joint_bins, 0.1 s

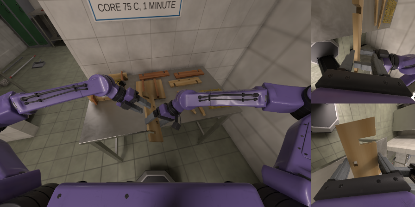R joints 116 42 60 123 -42 -41 56, 379 8 1019, -10 64 -76, -16 74 65, 80. L joints 111 59 72 122 -39 -55 -115, 426 56 1080, 1 -70 -71, 1 -71 70, 50. Torso joints 786. Base. Head 0 52. Camera 126 0 1495, 62 0 -79, 0 -100 0

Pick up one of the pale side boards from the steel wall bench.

132 132 124 133 124 135 133 188 128 128 128 128 128 128 128 136 128 128 128 128 128 128
